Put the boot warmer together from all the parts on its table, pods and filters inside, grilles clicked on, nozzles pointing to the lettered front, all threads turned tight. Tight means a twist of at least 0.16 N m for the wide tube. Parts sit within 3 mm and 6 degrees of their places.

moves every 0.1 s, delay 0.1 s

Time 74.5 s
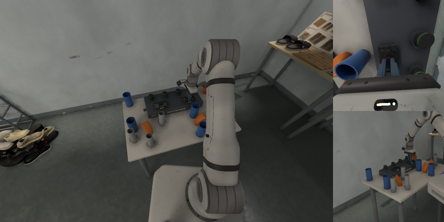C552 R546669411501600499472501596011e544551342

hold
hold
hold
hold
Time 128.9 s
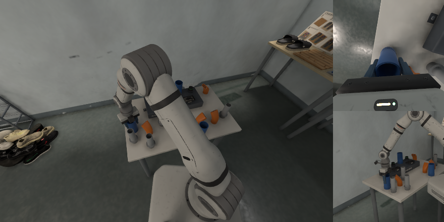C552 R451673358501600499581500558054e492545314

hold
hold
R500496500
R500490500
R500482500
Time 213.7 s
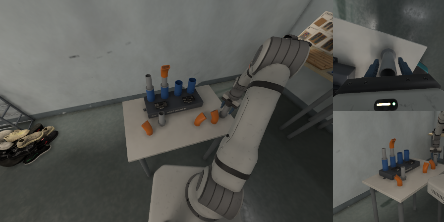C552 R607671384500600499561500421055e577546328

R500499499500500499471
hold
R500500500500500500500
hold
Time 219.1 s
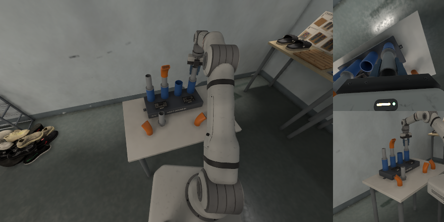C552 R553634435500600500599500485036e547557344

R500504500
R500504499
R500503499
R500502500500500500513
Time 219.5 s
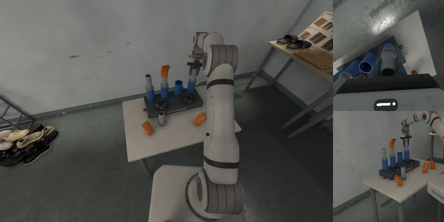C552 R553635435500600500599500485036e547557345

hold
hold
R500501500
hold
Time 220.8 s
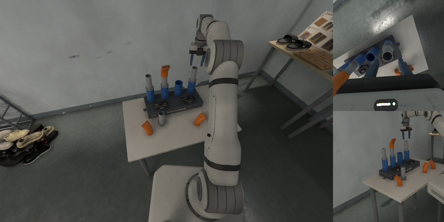C552 R554613432500600500599500489055e548552341

R495498458499495500500
R482514455500494500500
R469523453500494500500
R462526455499493500500
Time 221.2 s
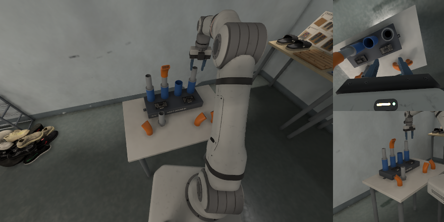C552 R550614414500600500600500496055e546537326

R458529458499493500500
R457530460499493500500
R456530460500493501500
R456530461500493501500
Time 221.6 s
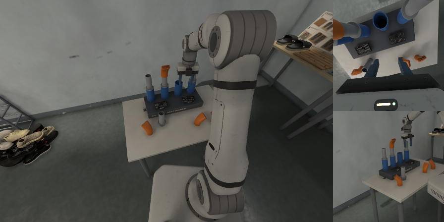C552 R532627397501600499600499507055e539529315

R456530462499494500500
R456531462499493500500
R456532462500493500500
R457532464500494501500
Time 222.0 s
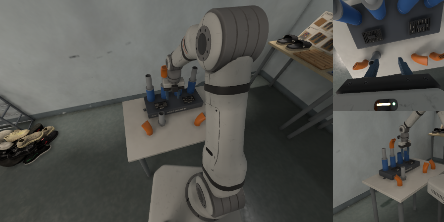C552 R513641381501600499598499517055e532526310

R464531470500494501500
R473528477499495501500
R485516487
R495505495500499500500
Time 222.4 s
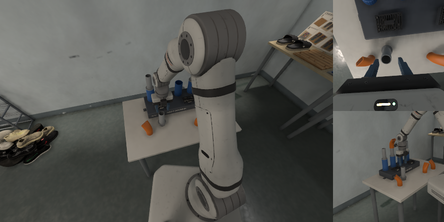C552 R498653369500600499597500525055e523528310

hold
hold
R500515500
R499530499
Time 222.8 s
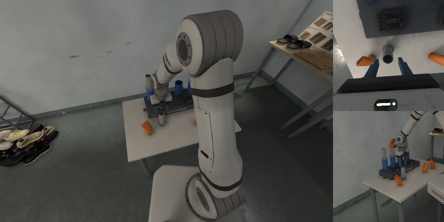C552 R498654369500600499597500525055e522528310

R499537499
R500534500
R501525499
R500515500
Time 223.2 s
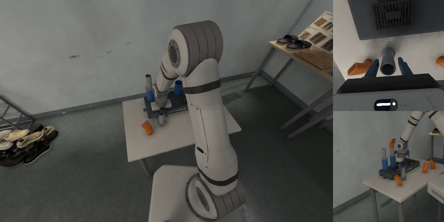C552 R498669369500600499597500525055e519534318

R500507500
R500502500
hold
R500499499500500500472
hold
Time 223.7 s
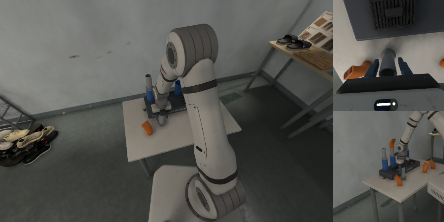C552 R498671369500600499597500525055e518537321

hold
hold
hold
hold
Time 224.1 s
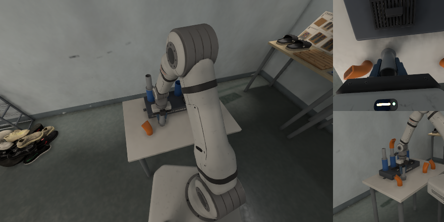C552 R498671368500600499597500525037e518537321

R500499500
R500493500
R500486500
R500478500
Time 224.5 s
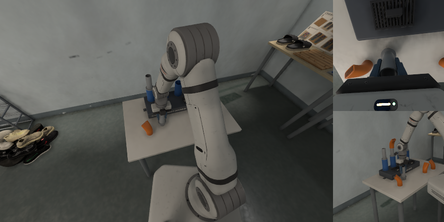C552 R498670368500600499597500525036e518536320

R500474500
R500475501
R500479500
R500488500
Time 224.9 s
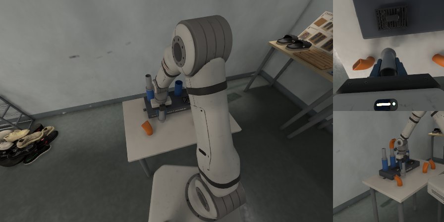C552 R498659369500600499597500525036e521531314

R500495500
hold
hold
R511486508
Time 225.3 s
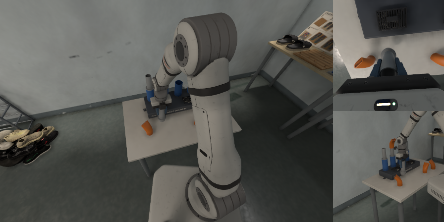C552 R498657368500600499597500525036e521530312

R522472518
R533464525
R539464529
R542465533
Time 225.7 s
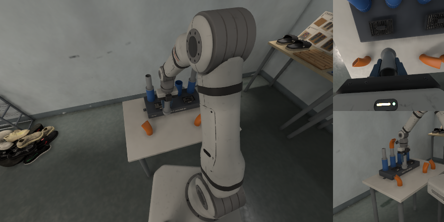C552 R508646376500600499597500525036e527527310

R543466534
R540468537
R536470542500499500500
R527474549
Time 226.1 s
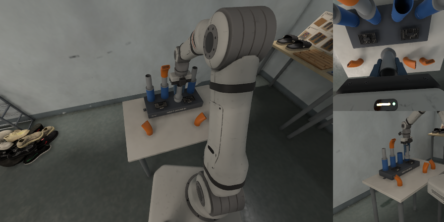C552 R526631391500600499597500525036e535527312

R517479555
R503489559
R492498559
R487507551
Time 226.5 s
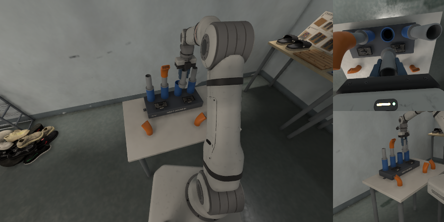C552 R531624415500600498597501526036e538536325

R488512538501499500500
R493509520
R497503506501500500500
hold
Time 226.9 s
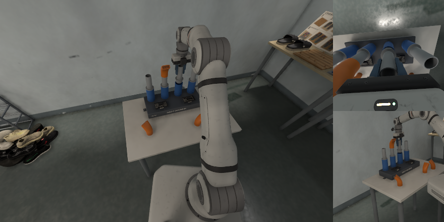C552 R528627428500600498596500527036e536550339

hold
R500501500
R500502500
R500503499
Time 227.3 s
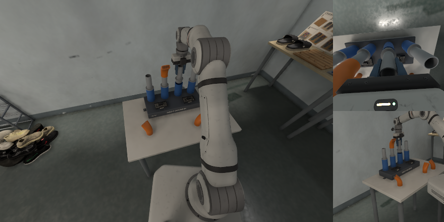C552 R528627428500600499596500526036e536550339

R500504499
R500504499500499499500
R500504499500492499500
R500504499500485500500
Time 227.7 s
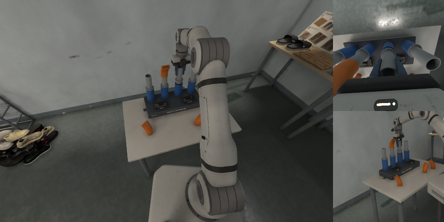C552 R528629428501600499596499528036e536550339

R500503500500482500500
R500502500500482500500
R500502500500481500500
R500503500500482500500
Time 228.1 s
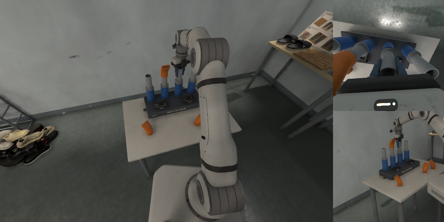C552 R528631428501600499585500552036e535550339

R500504500500489500500
R500505500
R500505500
R500505500
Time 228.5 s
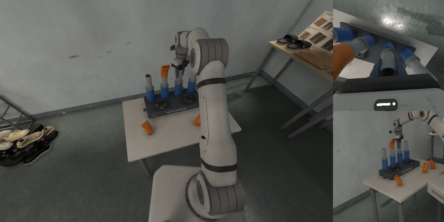C552 R528633428501600499577500563036e535551340

R500504500
R500504500
R500505500
R500505500
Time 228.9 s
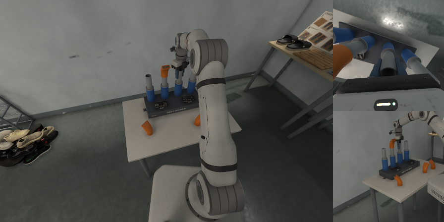C552 R528635428501600499577500563036e535551340

hold
R500502500500500500513
hold
hold
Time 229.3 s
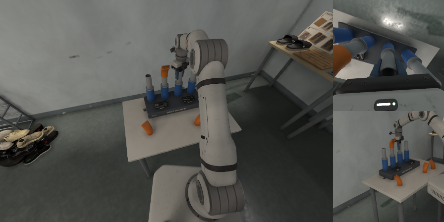C552 R528635428501600499577500563040e535551340

hold
hold
hold
hold
R500480499
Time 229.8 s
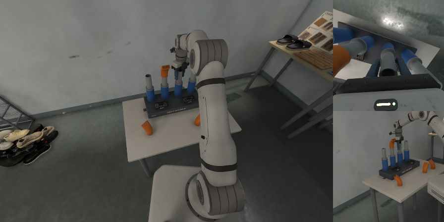C552 R528636428501600499577500563049e535552340

R500461499500502500519
R501446497500511500500
R502445493500521500500
R505457481500527501500
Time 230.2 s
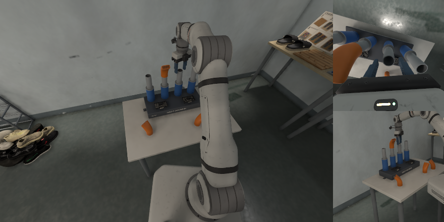C552 R528619427501600499584500554063e536548337

R507474469500530501500
R500495459500534500500
R489511455500537500500
R477521452499540500500
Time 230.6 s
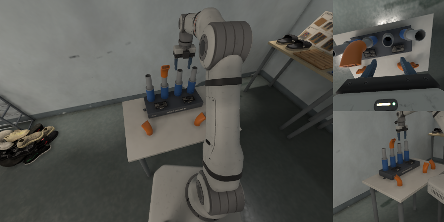C552 R528611413500600500599500510068e537536325

R471525452499543500500
R467528454499544500500
R465529455500545500500
R464529457500545500500
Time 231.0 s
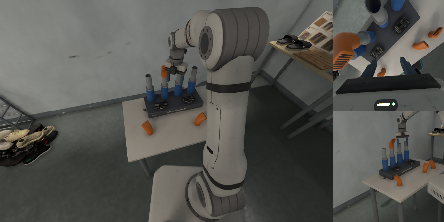C552 R516623393500600499586499450068e533527312

R463529457500545501500
R463530458500544501500
R463531458499544500500
R463532459499545500500
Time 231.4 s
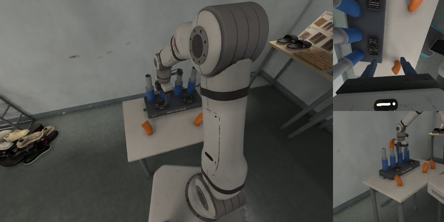C552 R500636375500600500538500407068e528524305

R464533459500545501500
R465534460500545501500
R467536463500544500500
R473536471500538500500
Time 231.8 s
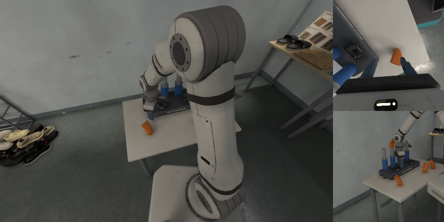C552 R484650359501600500473500404068e519525303

R482532480500531501500
R492519490500518501500
hold
R500500499
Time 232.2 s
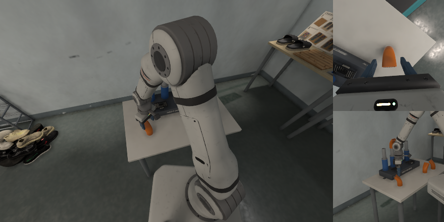C552 R478661351501600500440501420068e511529305

hold
R499503500500500500500
R499518501500502500500
R499535501500503500500
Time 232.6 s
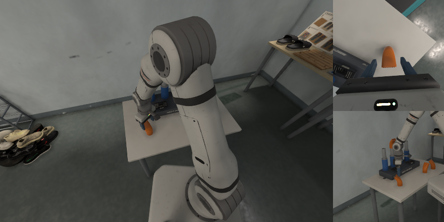C552 R478662351501600501440501420068e510530306

R500544501
R500543500
R500533500
R500520500
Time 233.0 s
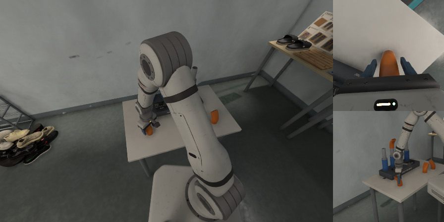C552 R477680352501600500438501422068e503539315

R500508500
hold
R500500500
R500500500500500500476
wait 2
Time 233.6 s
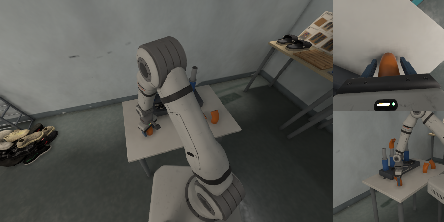C552 R477684352501600500438501422068e501542318

hold
hold
hold
R500498500
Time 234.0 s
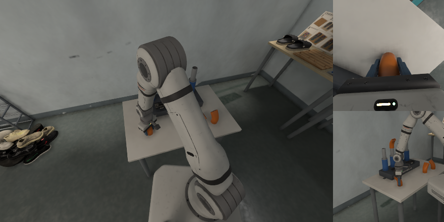C552 R477684352501600500438501422049e501542318

R500493500
R500486500
R500479500
R500474499
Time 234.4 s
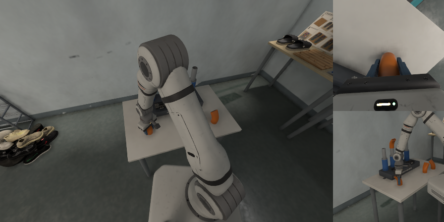C552 R477681352501600500438501422048e502540317

R500475499
R500479500
R500488500
R500495500
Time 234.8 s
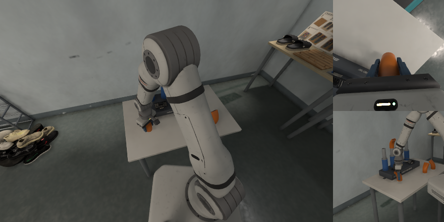C552 R477671352501600500438501422048e506534311

hold
hold
R501482511500486500500
R502463522500472500500
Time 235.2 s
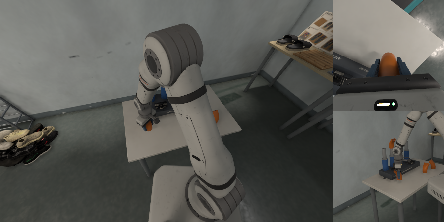C552 R477670352501600500438501422048e507534310

R503452531500464500500
R503450535500460500500
R502449539500458500500
R503449540500458500500
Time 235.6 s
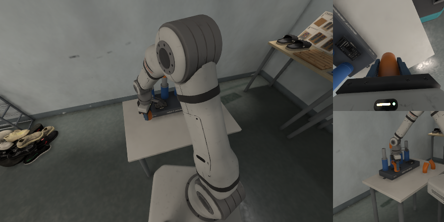C552 R479651363500600500482500402048e514529307

R503450540500458500500
R502451541500458500500
R502451542500458500500
R501453543500458500500
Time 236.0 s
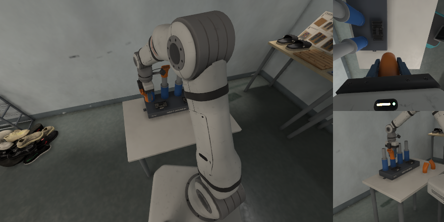C552 R480630380500600500543500410048e518528308

R500456546500458500500
R497462548500459500500
R494477548501462500500
R491495545501466500500
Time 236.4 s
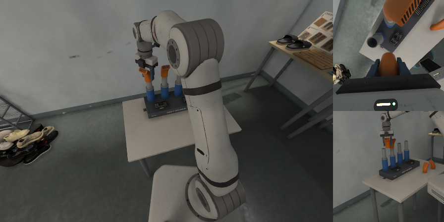C552 R480610400500600499587500451048e518534318

R491513534501471500500
R494524521500476500500
R497518509501486500500
R499507502
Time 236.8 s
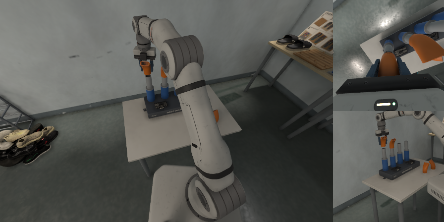C552 R477613414500600498600500493048e513546330

hold
hold
hold
R500502500
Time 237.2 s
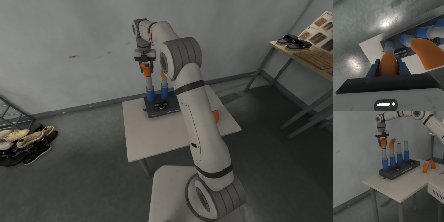C552 R477615415500600499600500497048e513547330

R501504499
R501506499
R501505499500499499500
R500504499500495499500
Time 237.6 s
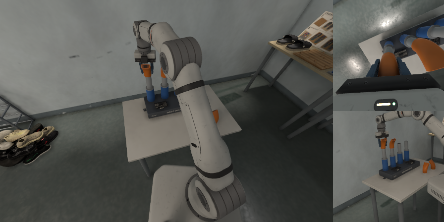C552 R477616415500600499600500497048e513547330

R500503499500490500500
R500503499500487500500
R500502500500486500500
R500503500500487500500
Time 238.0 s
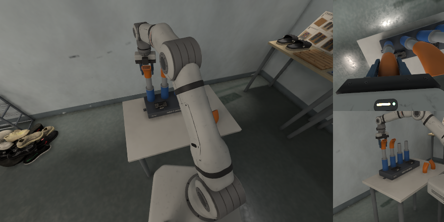C552 R477618414501600499600499509048e513547331

R500503500500488500500
R500504500500492500500
R500505500
R500506499
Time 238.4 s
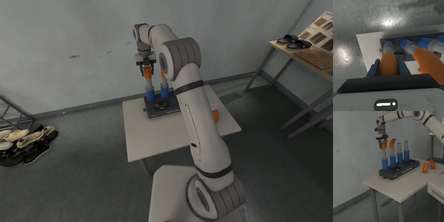C552 R477620414501600499597499526048e513547331

R500505499
R500505500
R500505500
hold
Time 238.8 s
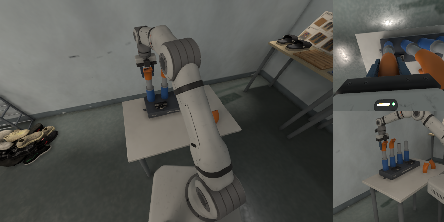C552 R477622414501600499597499526048e513548331

R500503500500500500515
hold
hold
hold
